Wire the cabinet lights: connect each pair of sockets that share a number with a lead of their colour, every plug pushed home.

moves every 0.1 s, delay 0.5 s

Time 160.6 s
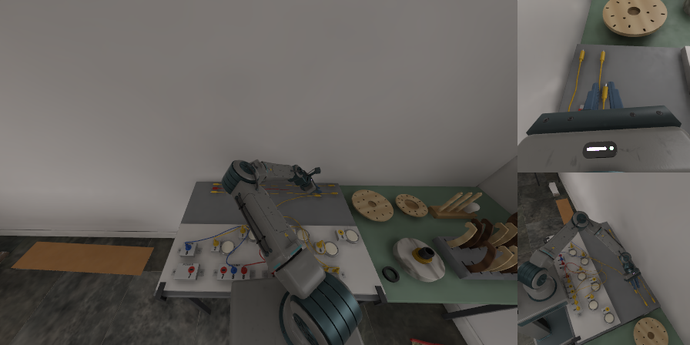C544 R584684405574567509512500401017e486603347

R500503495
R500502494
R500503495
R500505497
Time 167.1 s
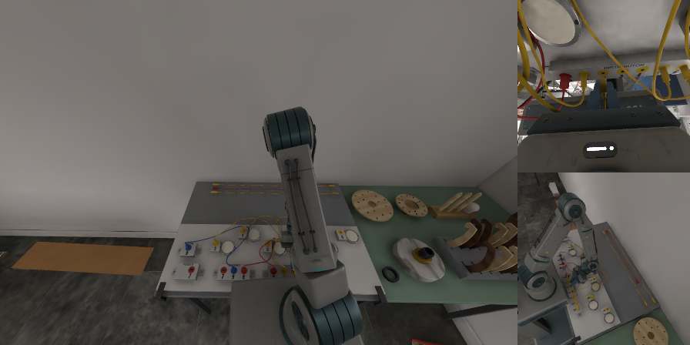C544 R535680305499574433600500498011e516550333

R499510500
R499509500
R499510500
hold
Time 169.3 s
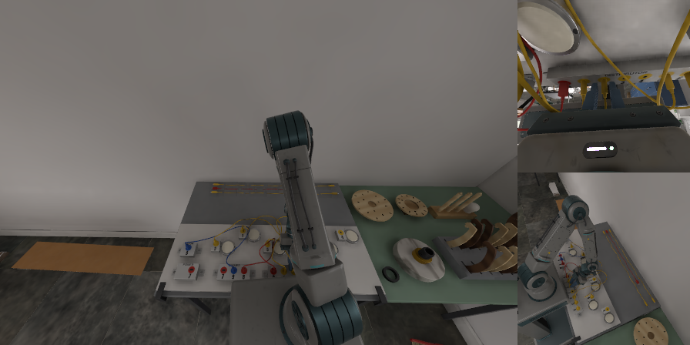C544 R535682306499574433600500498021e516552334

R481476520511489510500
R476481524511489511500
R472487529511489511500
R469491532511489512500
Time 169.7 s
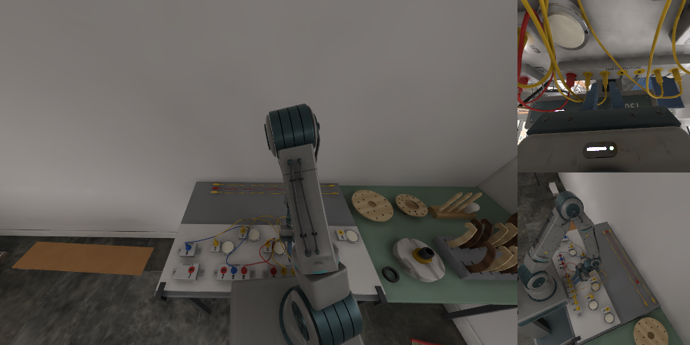C544 R533673313498577436600504503021e518543324

R467493533512488512500
R467494534512489512500
R466494535512489511500e496499497
R465495535512489511500
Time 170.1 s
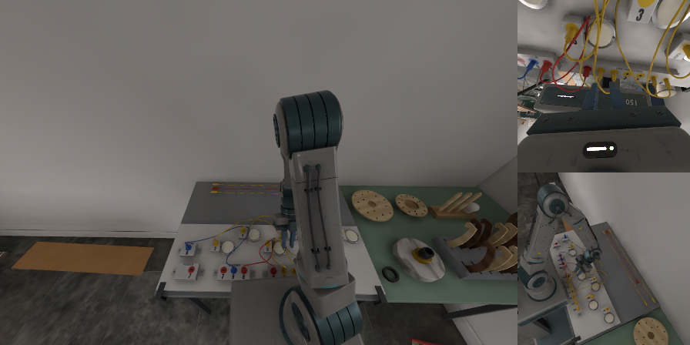C544 R524664322495585448597517520021e520534313

R464496535512488512500
R465497535512489512500
R465498536512489512500
R465498536512489512500
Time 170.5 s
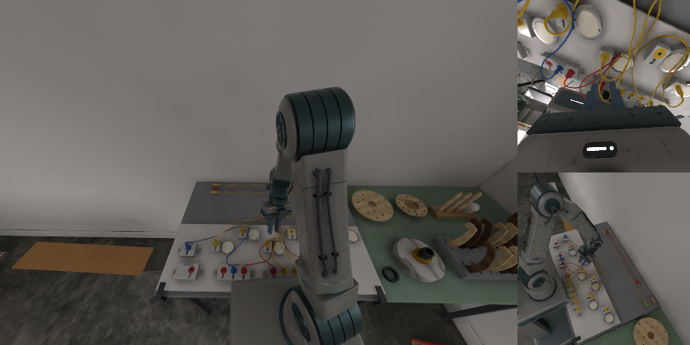C544 R511661336488592462588528539021e520533310

R464498536512489511500
R465499536511489511500
R465501535512489512500
R465501535512489512500
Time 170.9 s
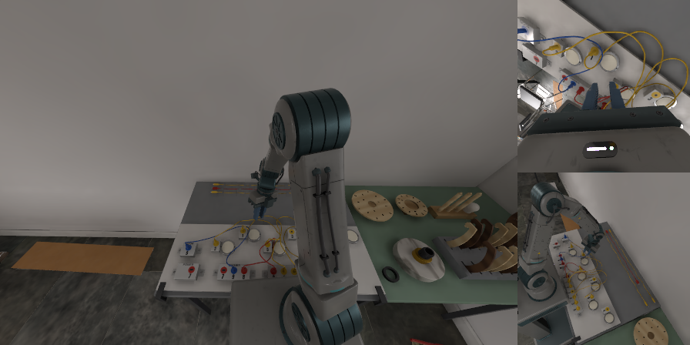C544 R496660351478594475575533558021e519534312

R466501536512489512500
R465502536512488512500
R465505536512488512500
R465508535512489512500
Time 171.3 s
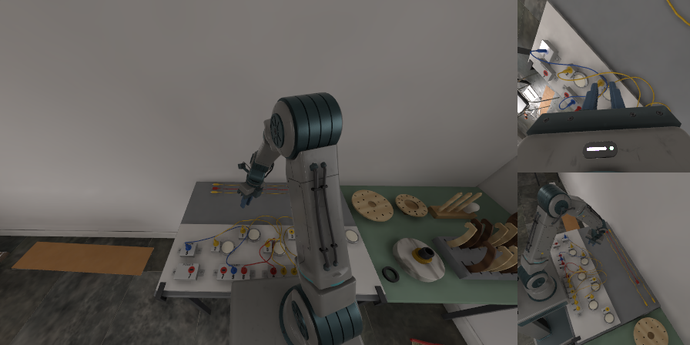C544 R481659366466593486558533575021e520538319

R465512536512489512500
R466517536512489512500e503536532
R466520536512489511500e502541533
R468522533511490511500e503544532
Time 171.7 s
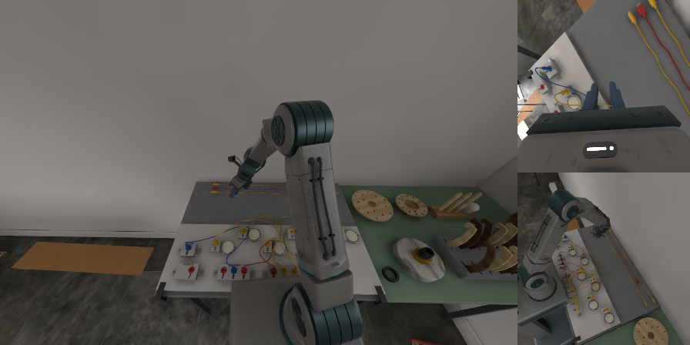C544 R466660381452588494539527588021e521546329

R472525530510491510500
R478528525509492509500
R482530520507494507500
R487526514505496505500
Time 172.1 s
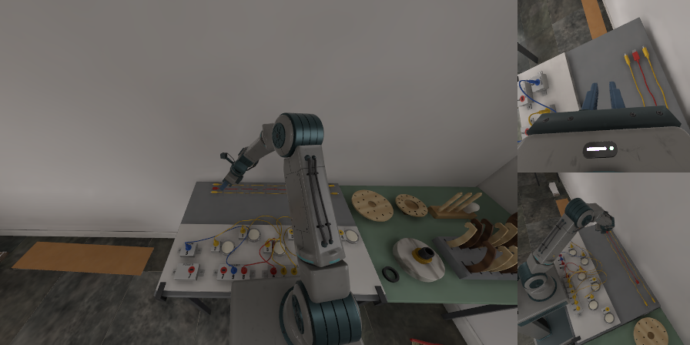C544 R451666395439579499520516597021e522560342

R490520509504497504500
R494512506503498503500
R498505503501499501500
hold
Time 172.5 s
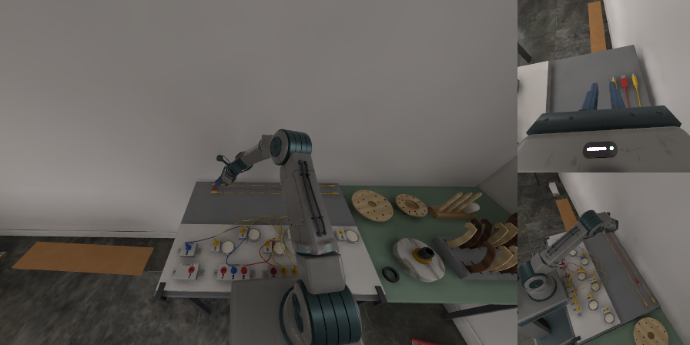C544 R440677407429571501506505600021e523579353

hold
hold
R500505500500500500497
R499510500
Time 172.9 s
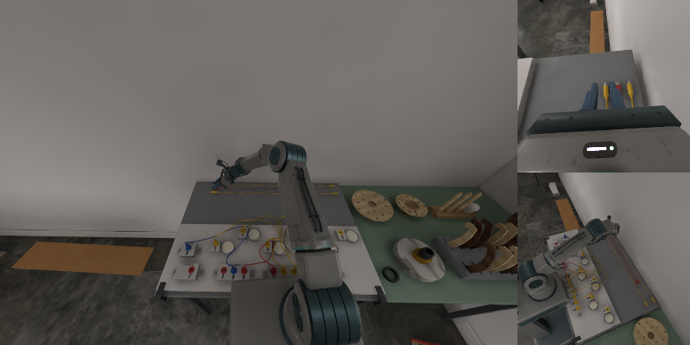C544 R436684410426567501501500600021e523587356

R498516500
R498519500
R498520499
R498518500
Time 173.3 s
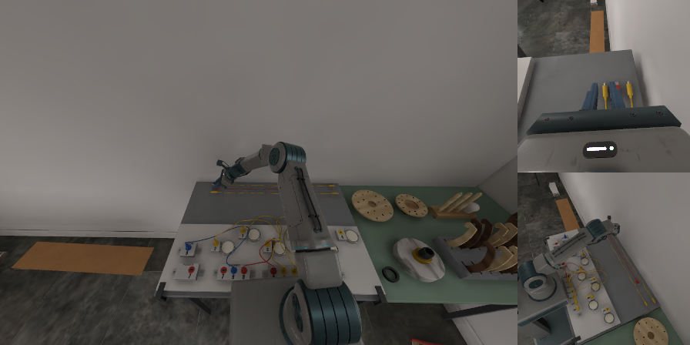C544 R436684411426567501501500600020e522588356

R499514500
R500509500
R500506500
R500504500
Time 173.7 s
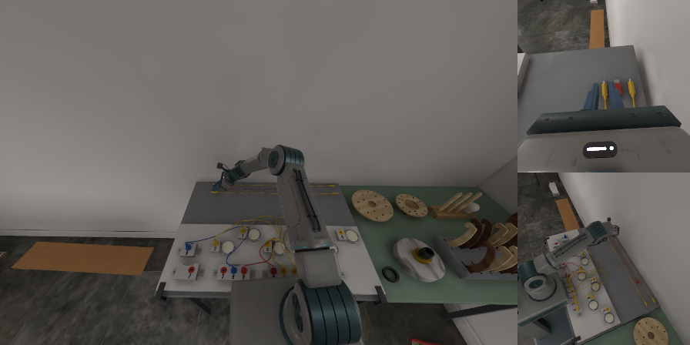C544 R436691410426567501501500600018e522594358

hold
hold
R499502500
R497501500
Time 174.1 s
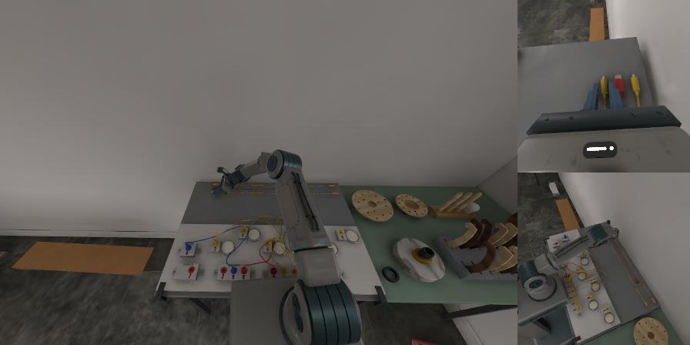C544 R435697410426567501501500600018e521598359

hold
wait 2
R499501500500500500482
hold
R499501500
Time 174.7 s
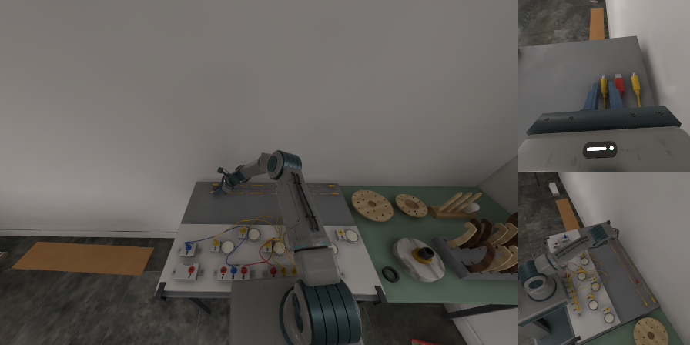C544 R435697410426567501501500600018e521598359

hold
R499498500
R499493500
R501483498499501499500
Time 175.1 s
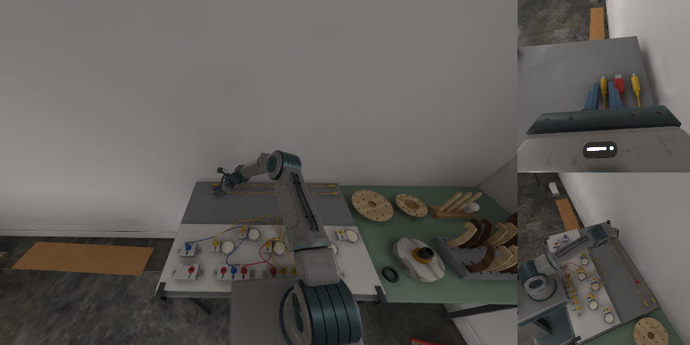C544 R435697410426567500501500600011e521598359

R505473495498503498500
R510465492495505495500
R515460488492507492500e491448480
R519458484490509490500e488444474
R524460480489511489500e489445470
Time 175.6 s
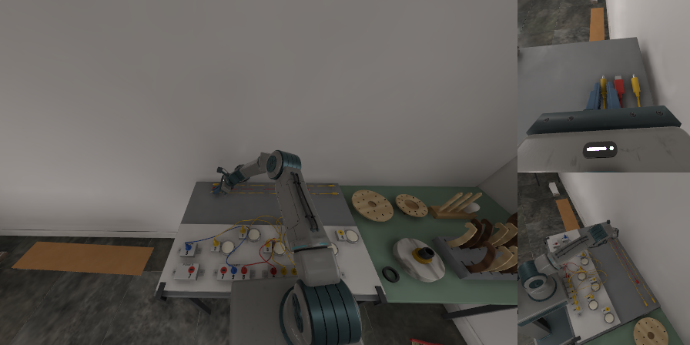C544 R435695410426567501501500600011e521595358

R530466476488511489500e491451469
R533472473488511488500
R536478471488511488500
R538480469488511488500
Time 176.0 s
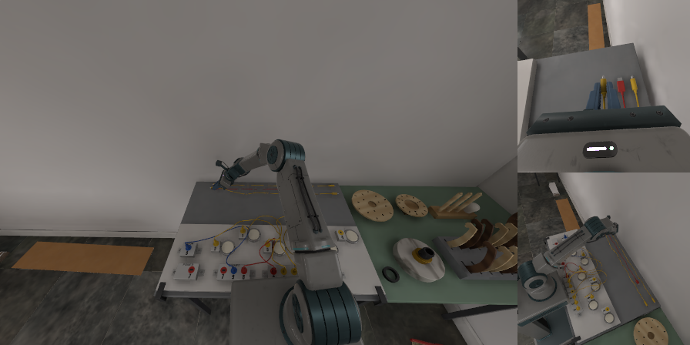C544 R439680407432573501510508599011e519575351

R540484468487511488500
R541486468487511488500
R542491467488511488500
R543495466488511488500
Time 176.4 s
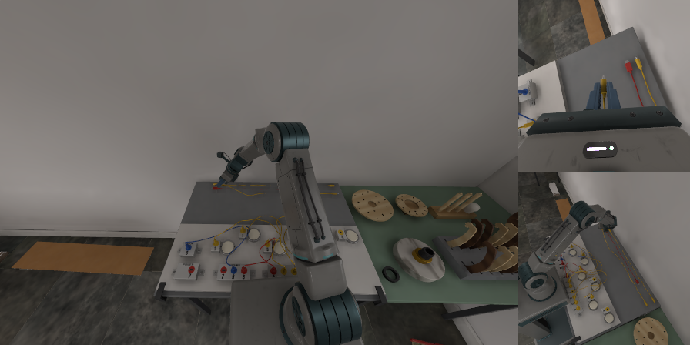C544 R452666397444583499528520594011e516556338

R544498465488511488500
R544500465487512488500
R544501465487512488500
R544502465488511488500
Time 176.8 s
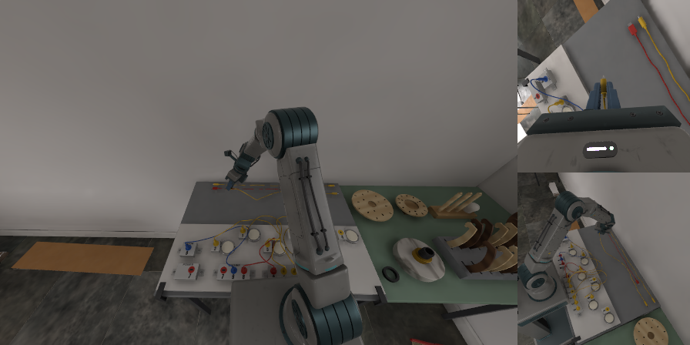C544 R468659384457590492547530583011e517544326

R544503465488511488500
R545503465488511488500
R545504465487511488500e500496495
R544504465487511488500e499498497
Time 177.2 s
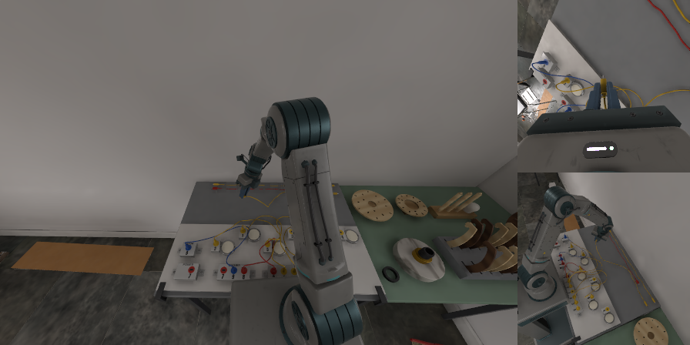C544 R486658370470594483565533568011e518538319

R543505466488511488500e501499499
R544506465488511489500e503501502
R545508465488511489500
R544510465488511489500
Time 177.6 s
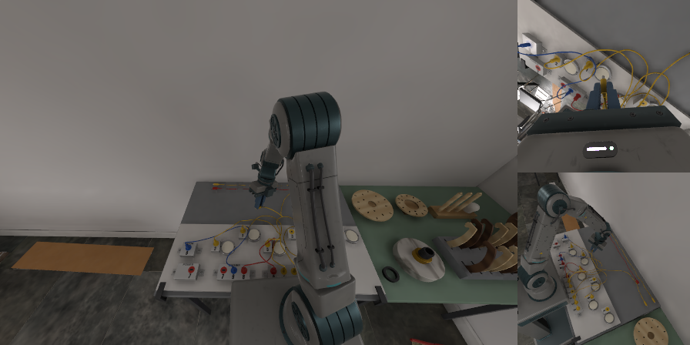C544 R504659356482594471580531551011e519536315

R543512466488511488500
R543514466488511489500
R540515468489510490500
R535517471491509490500
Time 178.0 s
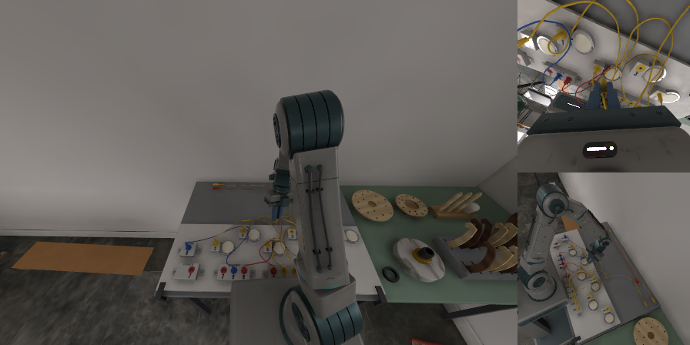C544 R522661341491590457592525531011e520536316

R529518476492507491500
R523518481493506493500
R518516486495505495500
R513511490497504497500
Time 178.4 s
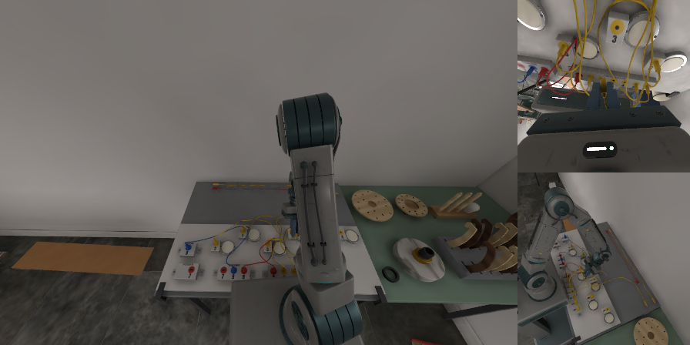C544 R541666327496582443598513513011e522541323

R507507494498502498500
R503503498
hold
hold
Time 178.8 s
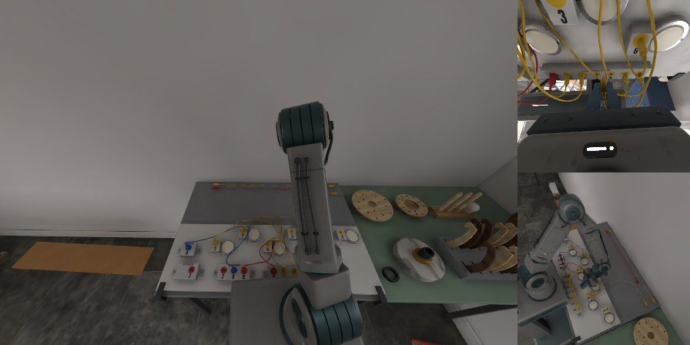C544 R552673317499576435600503501011e524549333

hold
hold
R498501496
R496502491
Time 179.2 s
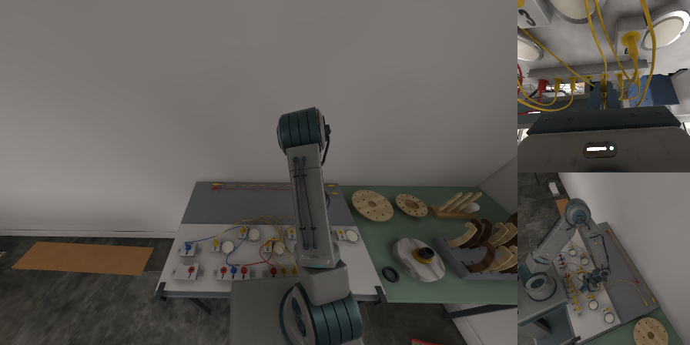C544 R555676315499574433600500499011e524551335

R497504485
R499505481e498502502
R502506481
R503507484
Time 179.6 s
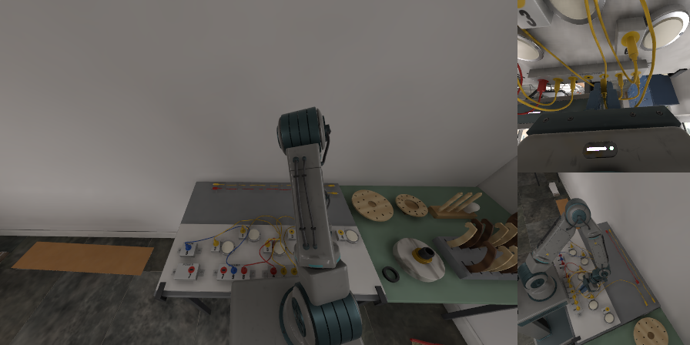C544 R555676314499574433600500499011e524551335

R503507490
R501507495
R500508499
R500509500
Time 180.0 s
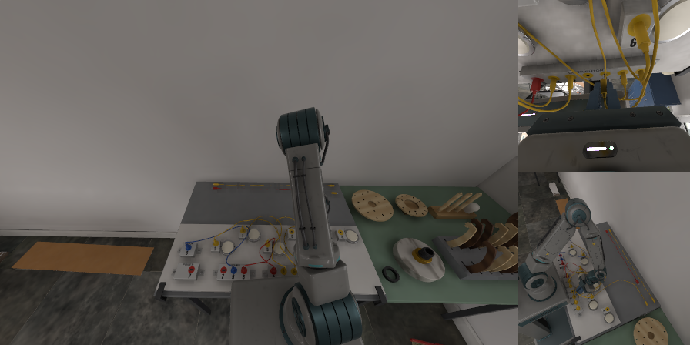C544 R554678307499574433600500499011e524552336

R500509501
R500511501
R500512501
R500510501
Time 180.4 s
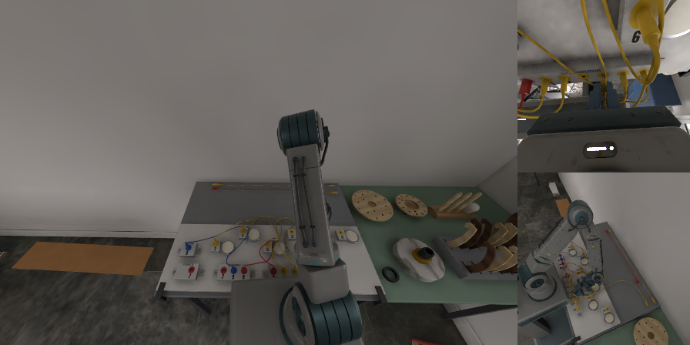C544 R555681305499574433600500499011e525554338

R500510501
hold
hold
hold
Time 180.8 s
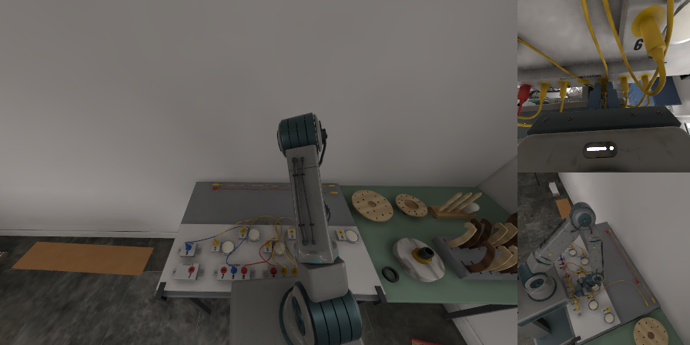C544 R555683305499573431600500499011e525557341

R500504501
R500500501
R500499501
hold
hold
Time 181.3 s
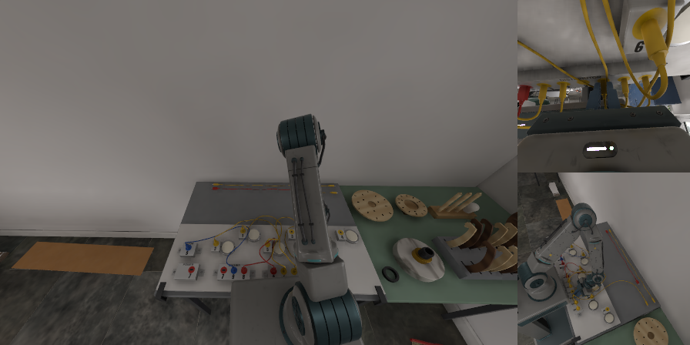C544 R555684305499572431600500499011e525558341

R500499501501500500510
hold
hold
R500500501
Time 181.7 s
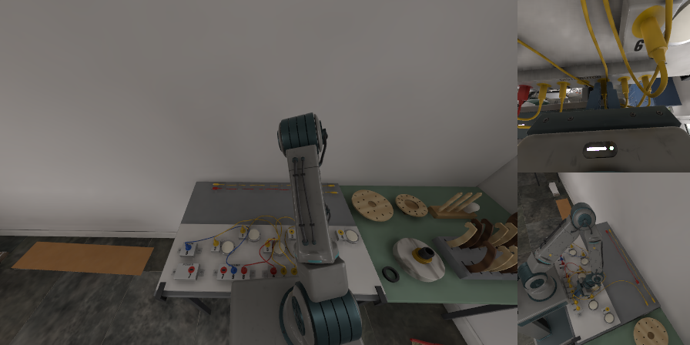C544 R555683304499574433600500499011e525556340

R500498503
R500493507
R501486512500501500500
R502479517501502498500
